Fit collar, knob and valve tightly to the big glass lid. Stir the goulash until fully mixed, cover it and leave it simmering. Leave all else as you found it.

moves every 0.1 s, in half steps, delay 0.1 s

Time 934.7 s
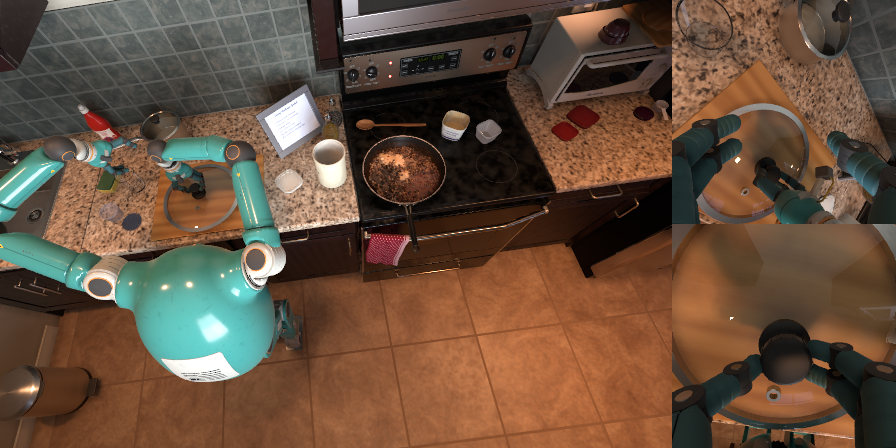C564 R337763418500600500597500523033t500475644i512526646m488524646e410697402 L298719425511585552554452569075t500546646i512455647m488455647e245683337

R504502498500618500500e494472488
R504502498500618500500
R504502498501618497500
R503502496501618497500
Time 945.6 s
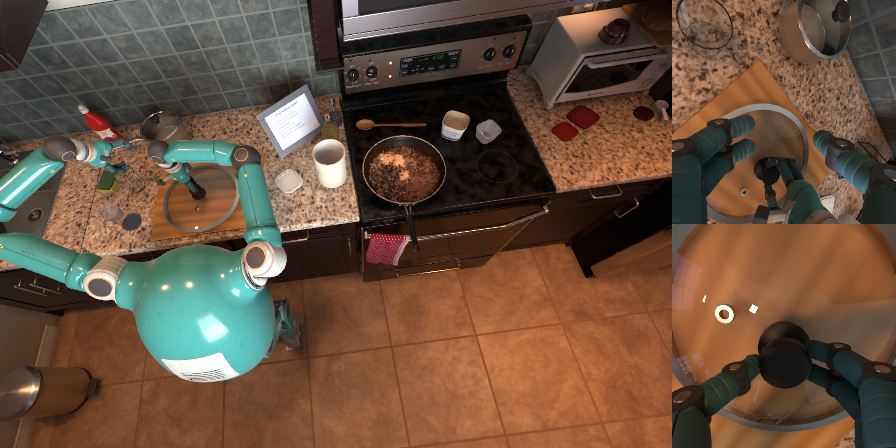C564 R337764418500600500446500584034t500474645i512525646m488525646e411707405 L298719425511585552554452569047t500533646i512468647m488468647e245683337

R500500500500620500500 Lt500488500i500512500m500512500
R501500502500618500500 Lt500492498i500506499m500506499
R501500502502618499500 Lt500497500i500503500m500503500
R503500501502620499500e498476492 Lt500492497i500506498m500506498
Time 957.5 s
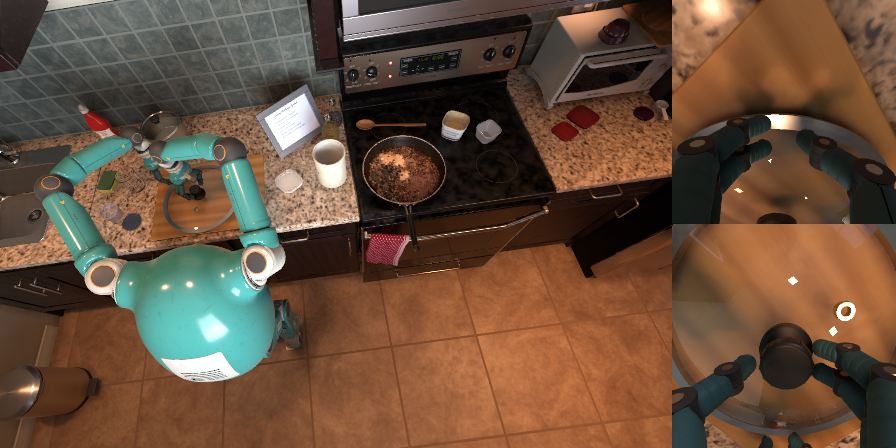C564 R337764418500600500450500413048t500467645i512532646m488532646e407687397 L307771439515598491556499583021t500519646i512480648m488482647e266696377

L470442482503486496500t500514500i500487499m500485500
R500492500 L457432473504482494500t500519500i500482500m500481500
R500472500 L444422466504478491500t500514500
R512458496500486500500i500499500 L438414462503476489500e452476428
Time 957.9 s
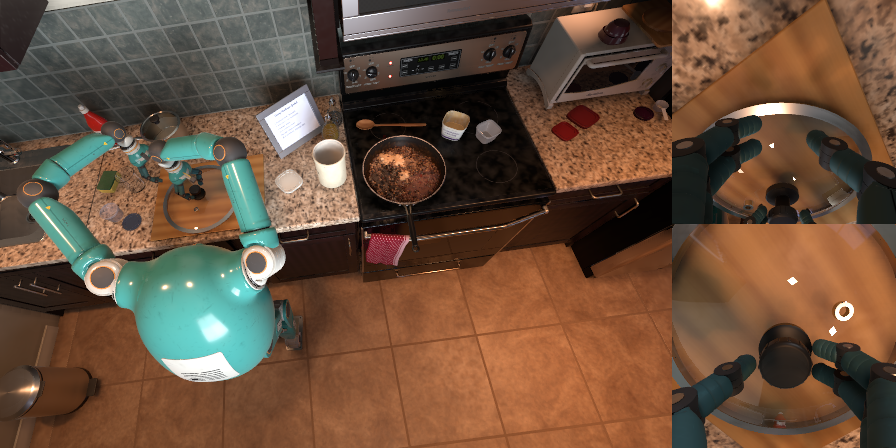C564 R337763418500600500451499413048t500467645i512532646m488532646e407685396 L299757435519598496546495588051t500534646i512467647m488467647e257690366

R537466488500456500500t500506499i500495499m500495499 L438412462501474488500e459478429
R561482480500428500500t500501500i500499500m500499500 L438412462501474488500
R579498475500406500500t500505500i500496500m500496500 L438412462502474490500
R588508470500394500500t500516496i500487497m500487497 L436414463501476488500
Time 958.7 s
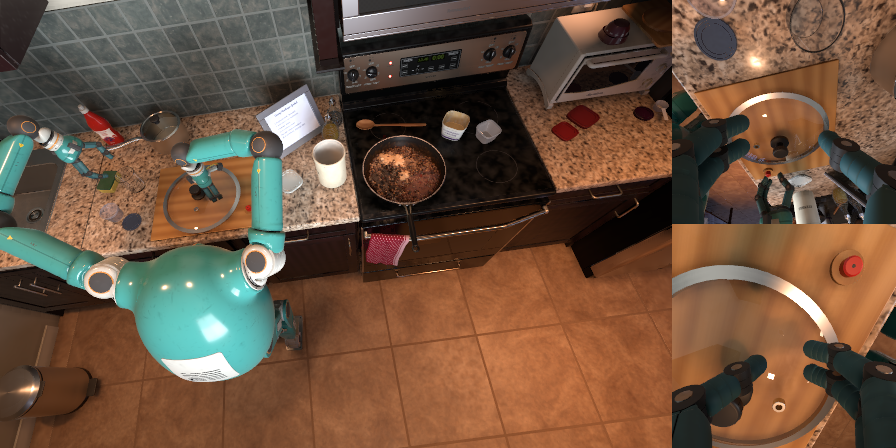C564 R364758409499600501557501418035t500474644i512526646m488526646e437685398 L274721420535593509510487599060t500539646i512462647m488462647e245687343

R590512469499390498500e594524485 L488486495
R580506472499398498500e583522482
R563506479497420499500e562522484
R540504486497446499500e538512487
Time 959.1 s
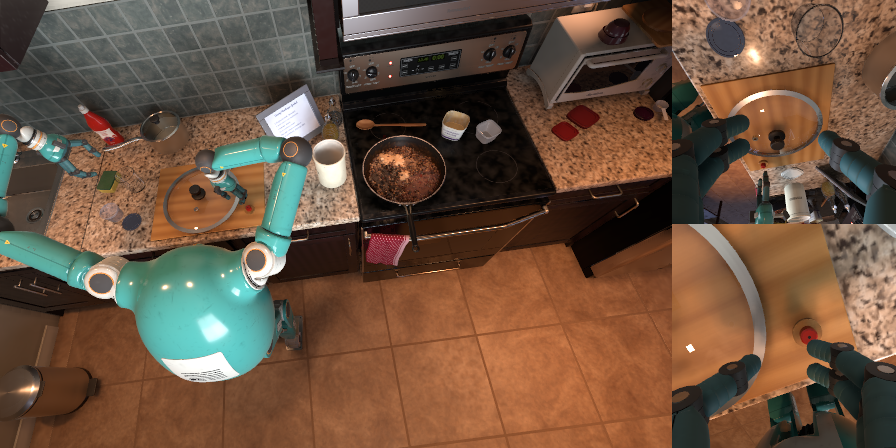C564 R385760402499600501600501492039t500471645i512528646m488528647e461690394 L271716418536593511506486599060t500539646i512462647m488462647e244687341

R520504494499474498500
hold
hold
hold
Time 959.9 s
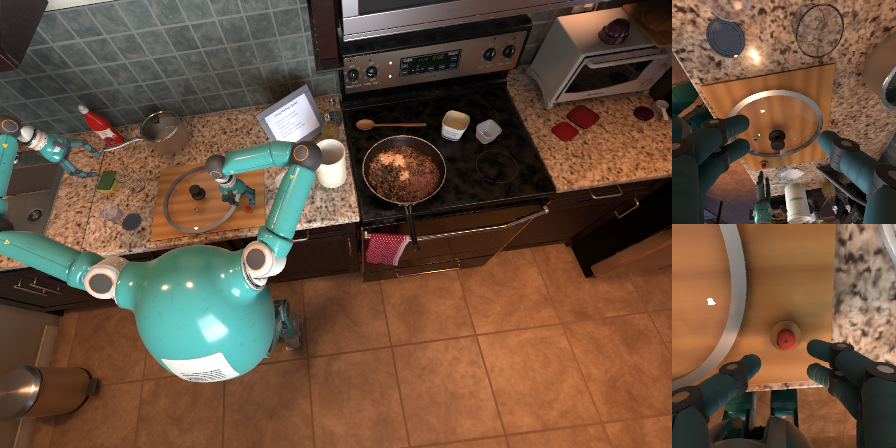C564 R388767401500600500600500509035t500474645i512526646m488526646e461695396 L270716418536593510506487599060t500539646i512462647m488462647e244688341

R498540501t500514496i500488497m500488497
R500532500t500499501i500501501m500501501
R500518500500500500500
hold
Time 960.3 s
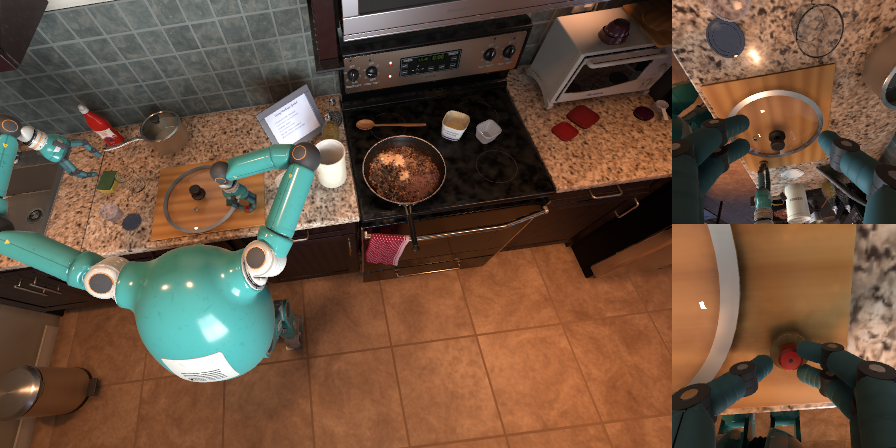C564 R387775402500600500600500509020t500482643i512519645m488519645e460698398 L271716418536593510506487599060t500539646i512462647m488462647e244688341

Rm500503500
Ri500501500
R500500500t500504500i500495500m500495500
Rt500505500i500494500m500495500
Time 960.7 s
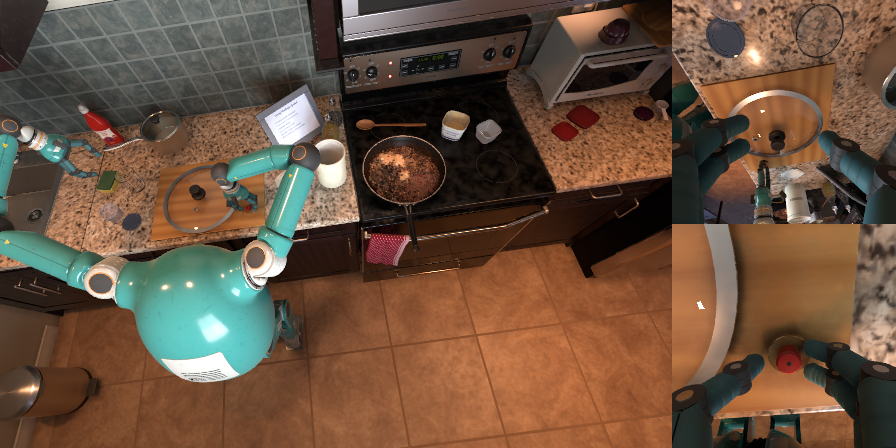C564 R387776402500600500600500509032t500475645i512524647m488524647e460698398 L271716418536593510506487599060t500539646i512462647m488462647e244688341

Rt500505500i500494500m500495500
Rt500505500i500494500m500495500
Rt500505500i500494500m500495500
Rt500505500i500494500m500495500
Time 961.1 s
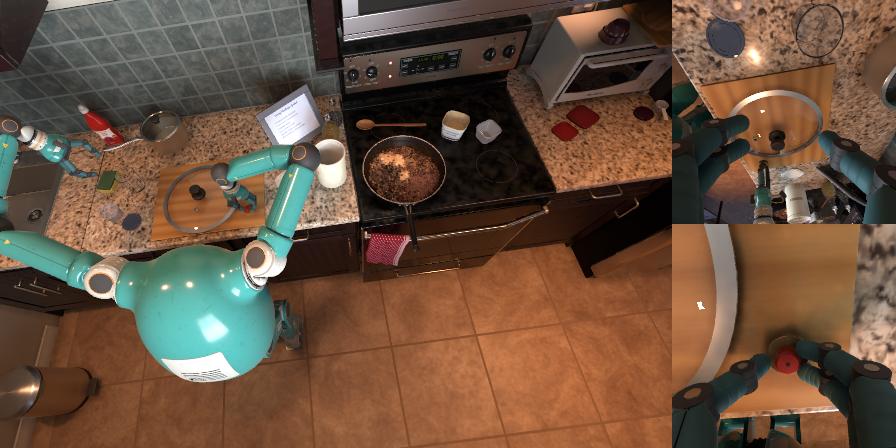C564 R387776402500600500600500509018t500482645i512516647m488517647e460698398 L271716418536593510506487599060t500539646i512462647m488462647e244688341

Rt500505500i500494500m500495500
Rt500500499i500499500m500495500
Rt500504498i500496498m500497499
Rt500510496i500492496m500494497
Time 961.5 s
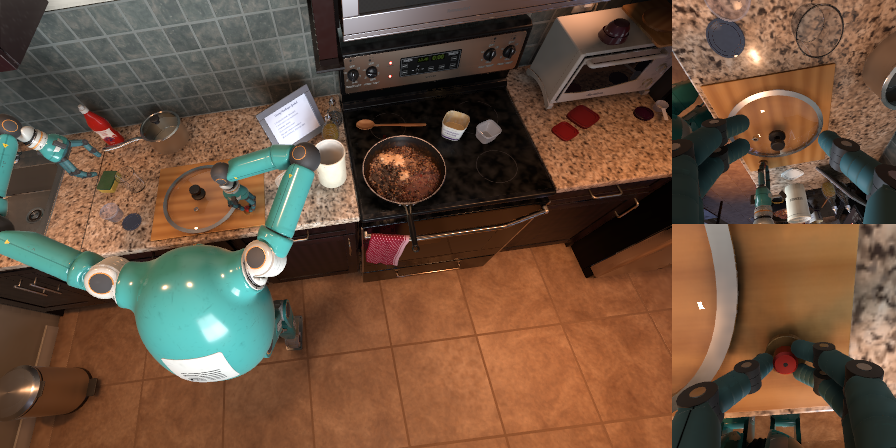C564 R387775402500600500600500509015t500482645i512514647m488514647e460698398 L271716418536593510506487599060t500539646i512462647m488462647e244688341

Rt500517493i500488495m500490495
Rt500517493i500488495m500489495
R500498500
R500484500i500487495
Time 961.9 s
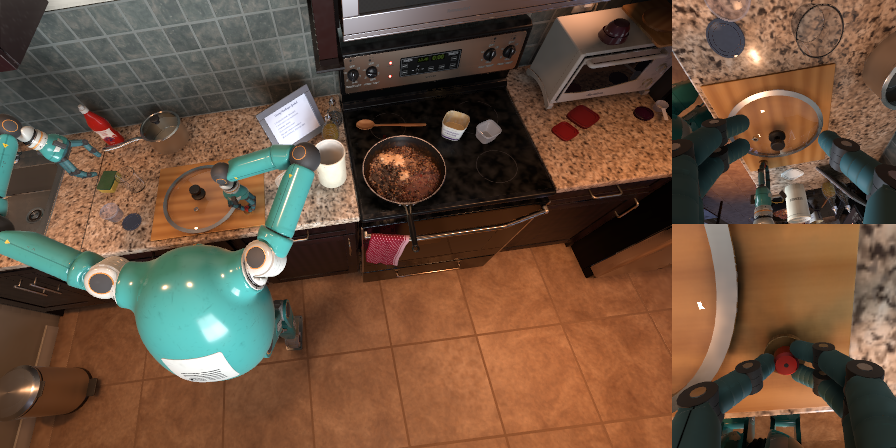C564 R387775402500600500600500509012t500485645i512513646m488513646e460698398 L271716418536593510506487599060t500539646i512462647m488462647e244688341

R498466501
R500452500e503472487
R496442500e499466485
R474430498
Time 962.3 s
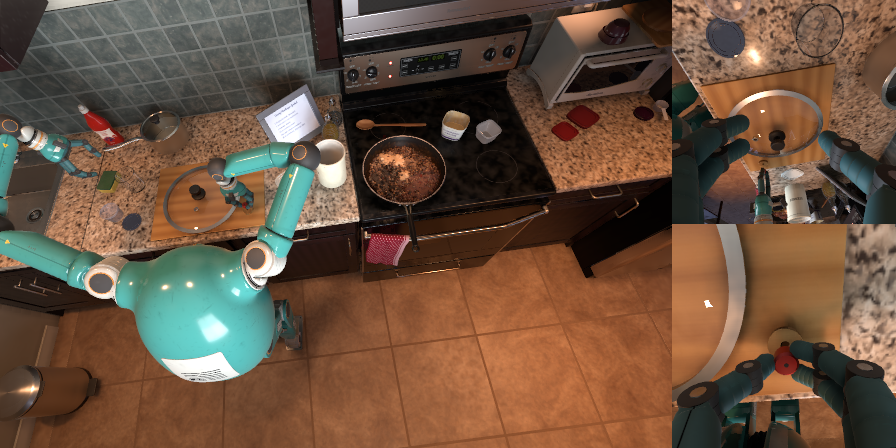C564 R387767402500600500600500509012t500485645i512513646m488513646e461695396 L271717418536593510506487599060t500539646i512462647m488462647e244688341

R448426495500502500500
R418456493499504498500
R393484492500506500500e391484525
R383498491500506500500e381486518
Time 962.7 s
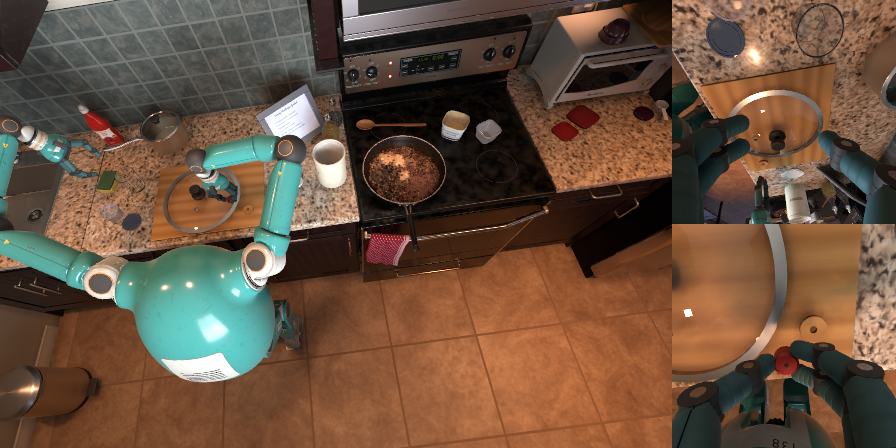C564 R370755400500600500600500506012t500485645i512513646m488513646e444687398 L271716418536593510506487599060t500539646i512462647m488462647e244687341

R382500489
R384502490500504500500
R389498490501506502500
R412500491
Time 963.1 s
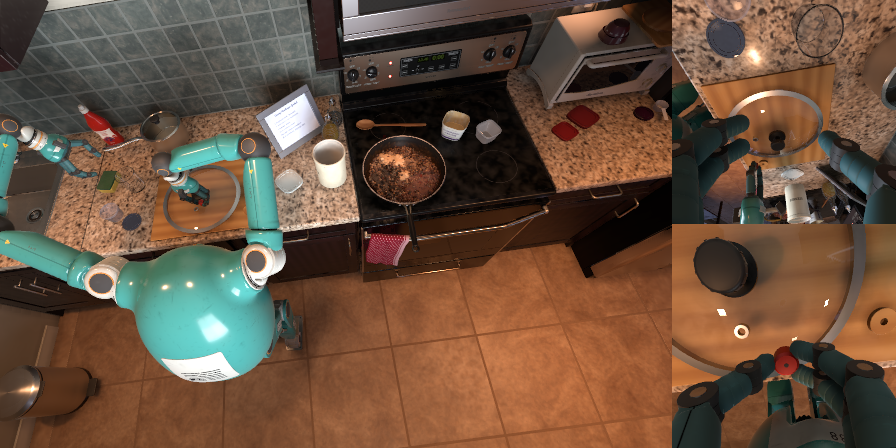C564 R347755398501600499600499503012t500485645i512513646m488513646e425687400 L270716418536593510506487599060t500539646i512462647m488462647e244688341

R441500494501502502500
R470500499
R491500500
hold
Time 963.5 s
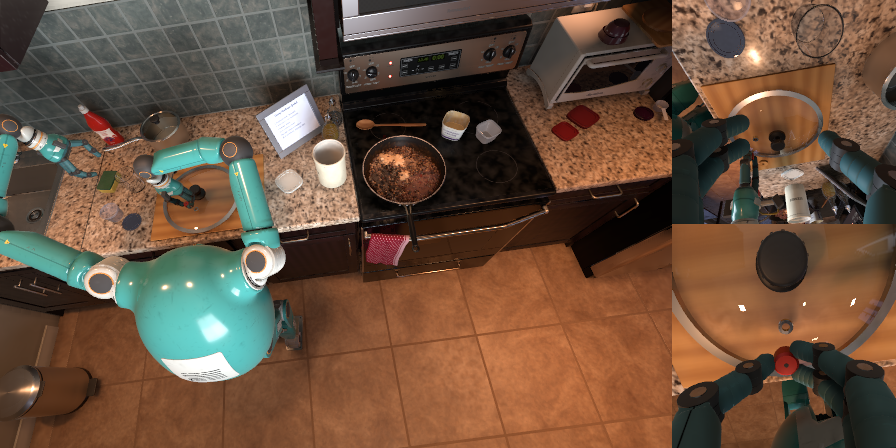C564 R336755397500600499600500502012t500485645i512513646m488513646e411688399 L270716418536593510506487599060t500539646i512462647m488462647e244688341

hold
R502516508t500518492i500485494m500487495
R501534515t500527485i500478489m500480491
R501540515t500529484i500476489m500479490
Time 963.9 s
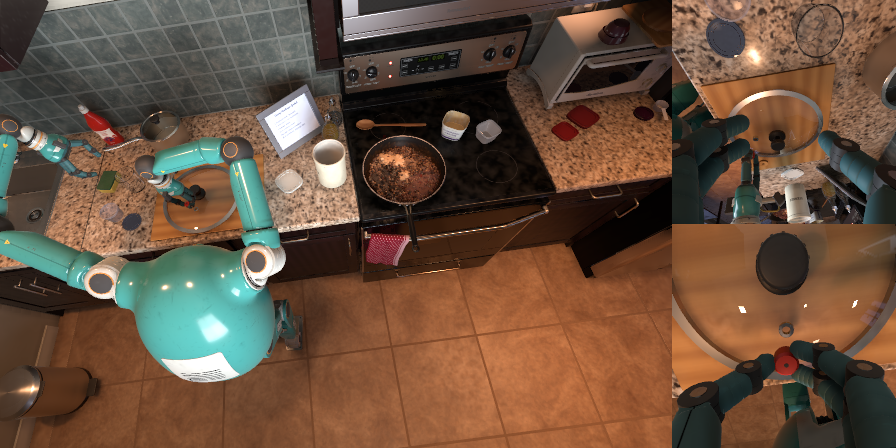C564 R336758398500600500600500502011t500485645i512513646m488513646e411689399 L270716418536593510506487599060t500539646i512462647m488462647e244688341

R501536511i500476488m500478490
R501534506
R501528502
R500516500
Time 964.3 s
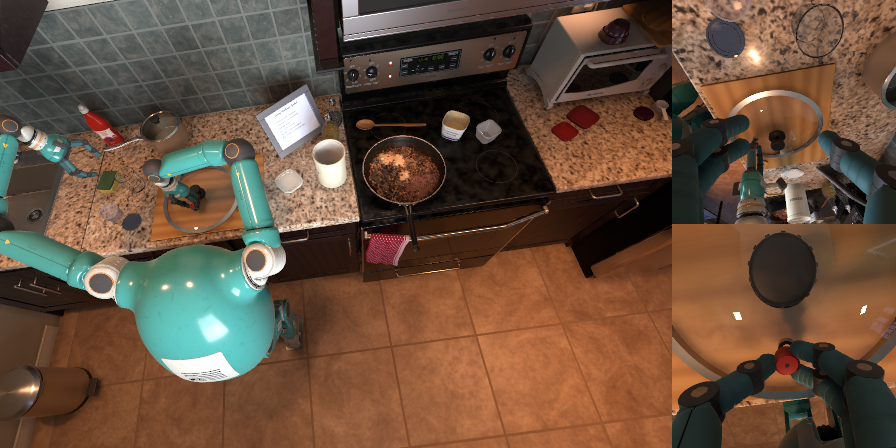C564 R336766400500600500600500502010t500486644i512513646m488513646e411693401 L271716418536593510506487599060t500539646i512462647m488462647e244688341

hold
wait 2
R500502500
R501506502e501494497
R501508502e496496497
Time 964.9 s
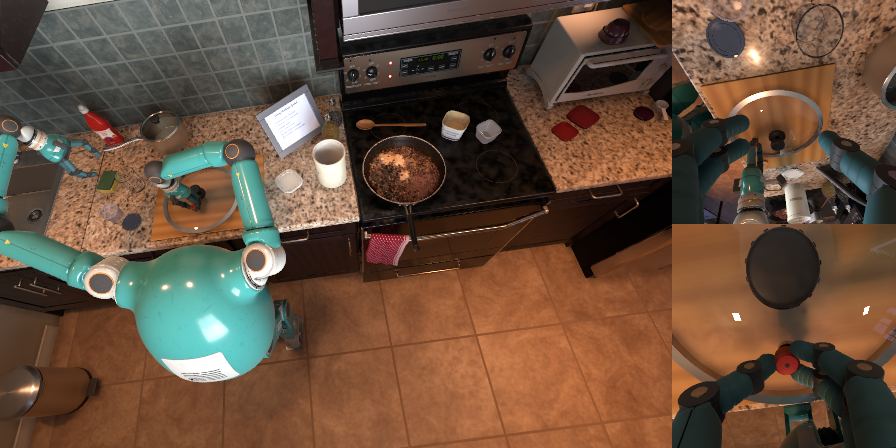C564 R336767400500600500600500502010t500486644i512513646m488513646e411695401 L271716418536593510506487599060t500539646i512462647m488462647e244688341

R500508500e496502500
R499510498
R498510501
R500508500
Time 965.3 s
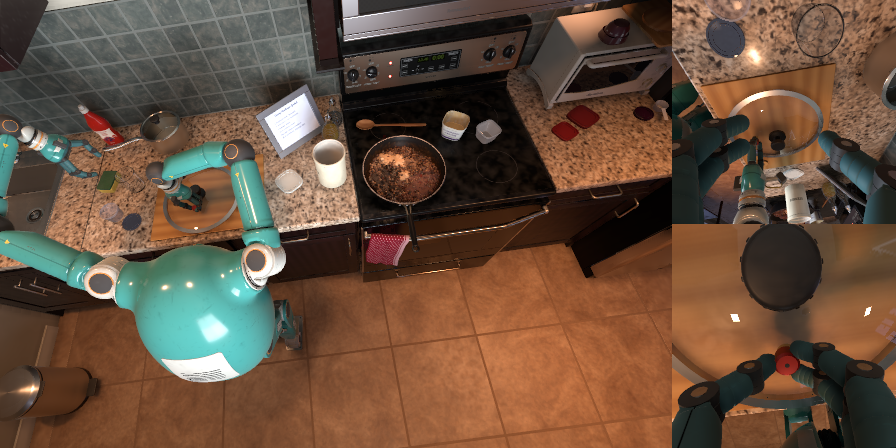C564 R336769400500600500600500502010t500486644i512513646m488513646e410695401 L271717418536593510506487599060t500539646i512462647m488462647e244688341

hold
R500500500
hold
hold
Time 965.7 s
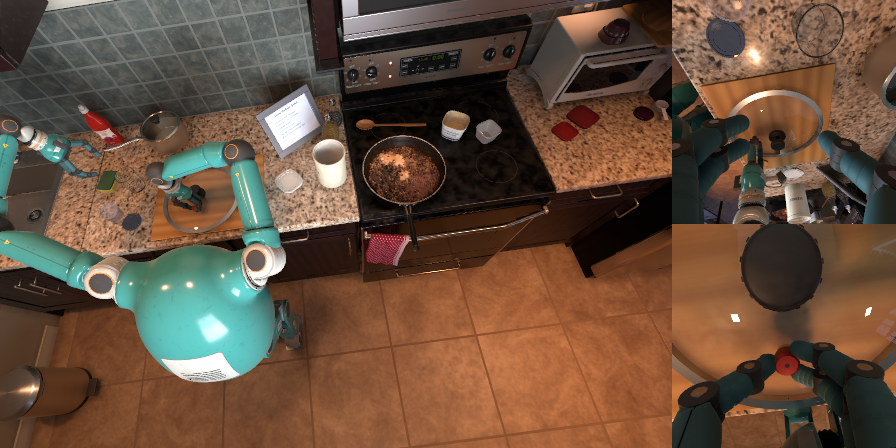C564 R337769400500600500600500502010t500486644i512513646m488513646e410694401 L271717418536593510506487599060t500539646i512462647m488462647e244688341

hold
hold
hold
R500504500
R500508500
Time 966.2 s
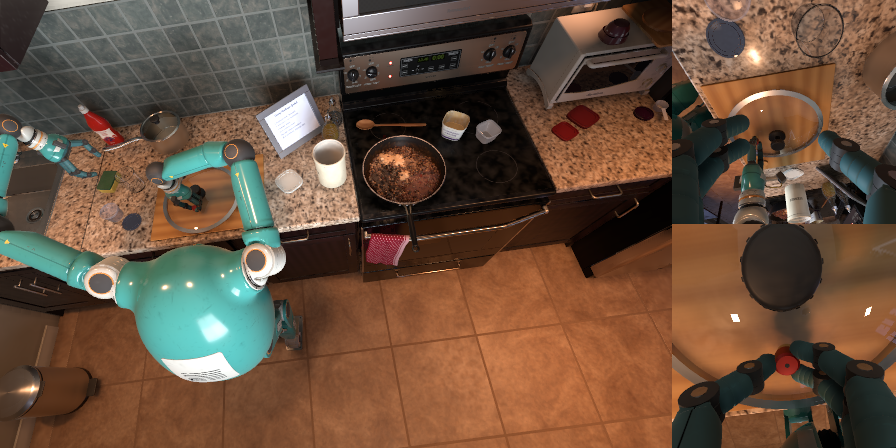C564 R336769400500600500600500502010t500486644i512513646m488513646e410694401 L271716418536593510506487599060t500539646i512462647m488462647e244688341

R500512500
R500514500
R500518500
R500520500
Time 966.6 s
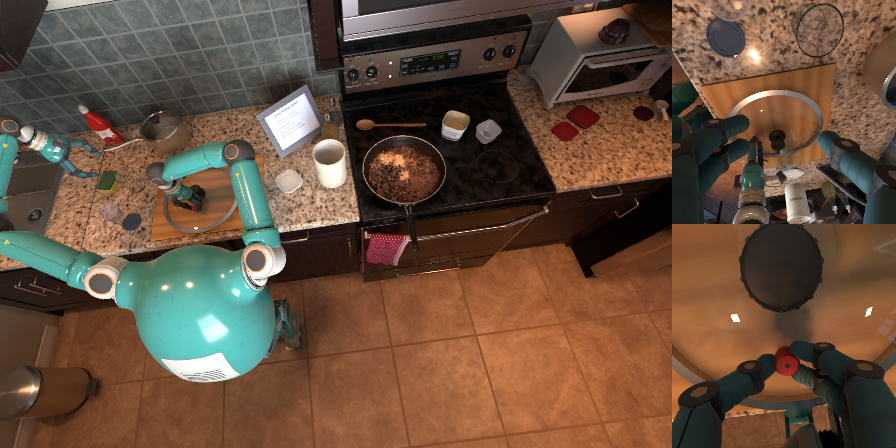C564 R336769400500600500600500502010t500486644i512513646m488513646e410695401 L271716418536593510506487599060t500539646i512462647m488462647e244688341

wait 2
R500512500
R500506500
R500500500
R500496500
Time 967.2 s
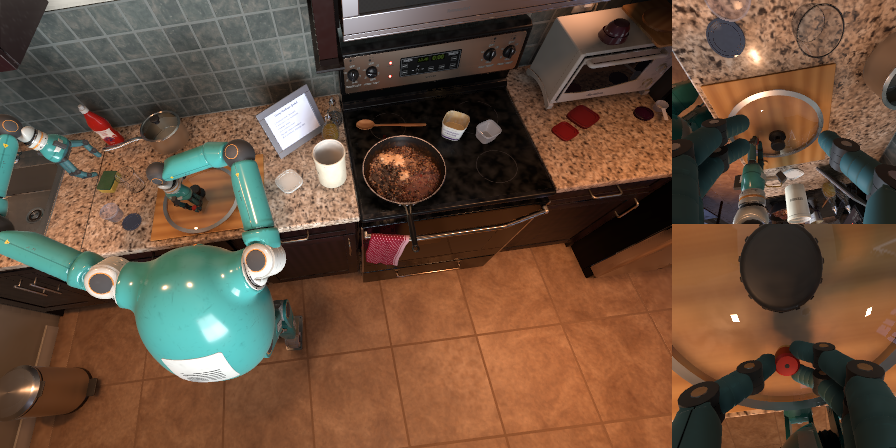C564 R336769400500600500600500502010t500486644i512513646m488513646e410695401 L271717418536593510506487599060t500539646i512462647m488462647e244688341

R500496500
hold
hold
hold
R500500500
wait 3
Rt500524487i500479491m500481491
Rt500511496i500491497m500492497
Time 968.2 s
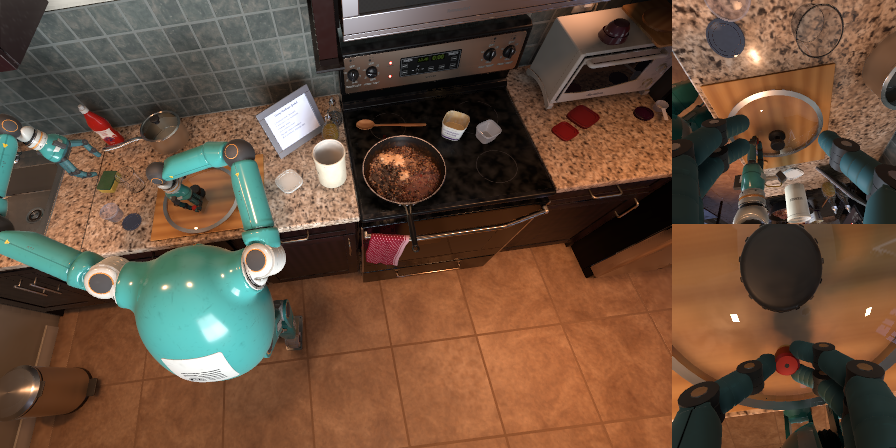C564 R337769400500600500600500502010t500486644i512513646m488513646e410695401 L270716418536593510506487599060t500539646i512462647m488462647e244688341

Rt500499500i500501500m500501500
Rt500498500i500502500m500502500
Rt500497500i500503500m500503500
Rt500497500i500503500m500503500
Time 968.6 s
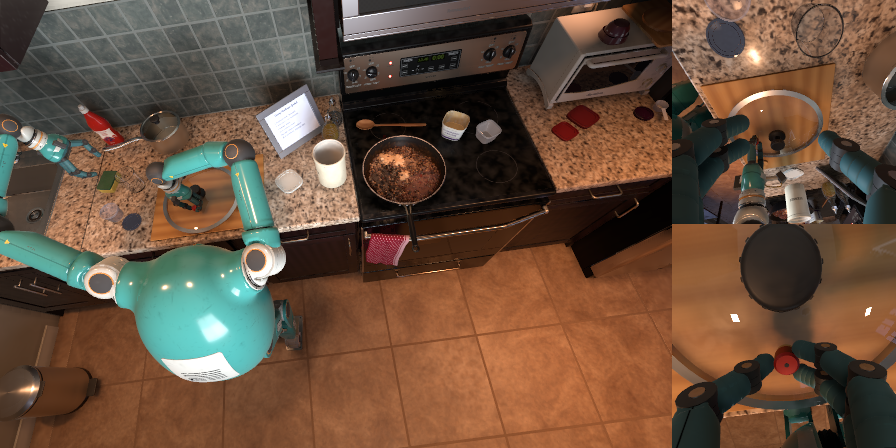C564 R337769400500600500600500502016t500483645i512516647m488516646e410695401 L271716418536593510506487599060t500539646i512462647m488462647e244688341

Rt500493500i500508500m500507500
Rt500495500m500507500
Rt500496500i500505500m500505500
Rm500502500
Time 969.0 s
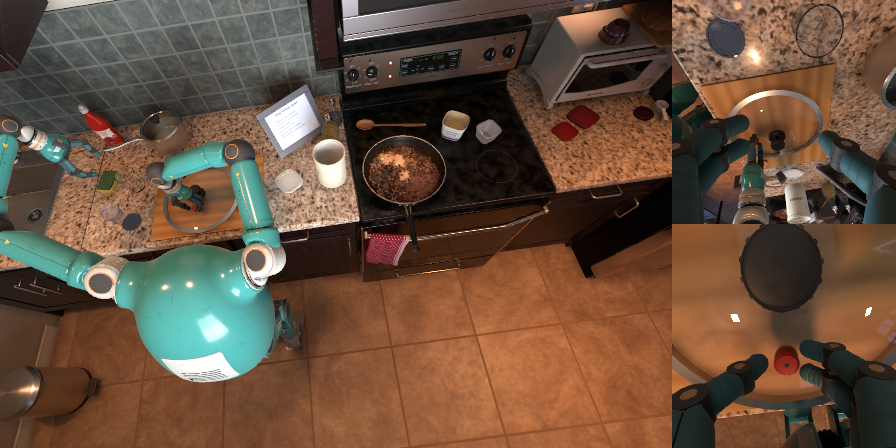C564 R337769400500600500600500502028t500477645i512522647m488522646e410695401 L271716418536593510506487599060t500539646i512462647m488462647e244688341

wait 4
R500498500
R500480500
R500456500
R503440501502498499500
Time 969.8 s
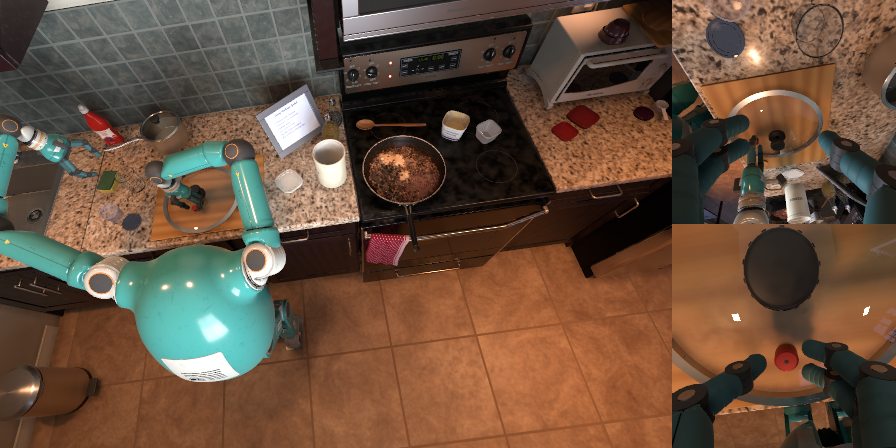C564 R337764400500600500600500502030t500476645i512523647m488523646e411693401 L271716418536593510506487599060t500539646i512462647m488462647e244688341

R508438503502496499500t500497500i500503500m500503500
R529444508501486497500t500490500i500510500m500510500
R553454515502474495500i500509500
R582462523503460492500
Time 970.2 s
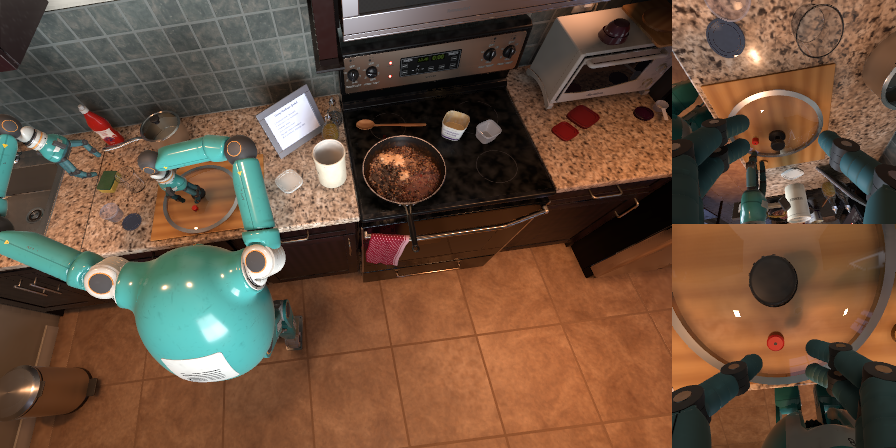C564 R343752402502600501599498513045t500469645i512531647m488530646e417687399 L270716418536593510506487599060t500539646i512462647m488462647e244688341

R603466530503448489500
R614468533503444489500e594488494
R616468533503442487500 L502500499
R615466531502442486500 L520502499
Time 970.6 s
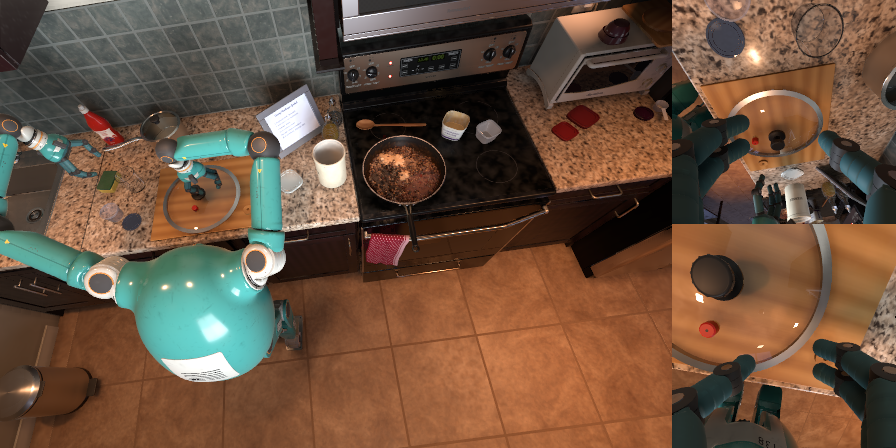C564 R364746408507600506588491546050t500466645i512533647m488533646e432686399 L271716418536593510506487599060t500539646i512462647m488462647e244688341

R616468533501442484500 L545506499
R616466533501444484500 L579508500
R616468533500444482500e584504470 L605512498
R614468533497442481500e579504466 L618516498
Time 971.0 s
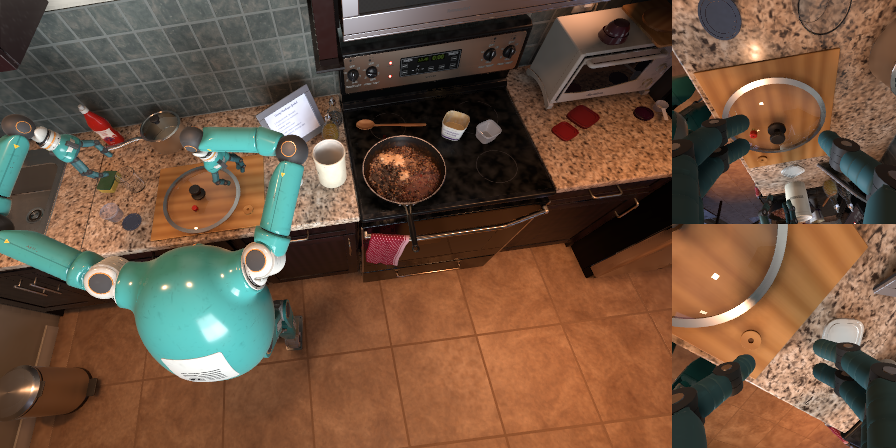C564 R393737417515598513555481581050t500466645i512533647m488533646e458687393 L286718418536593510506487599060t500539646i512462647m488462647e245686342

R614466533497442481500e575504462 L620518497499500503500
R613466532496444479500e569492451 L619524499498502505500
R613468532494444480500e564494449 L615538501498506510500e543470545
R614468533493444479500e560508455 L605556502498508519500
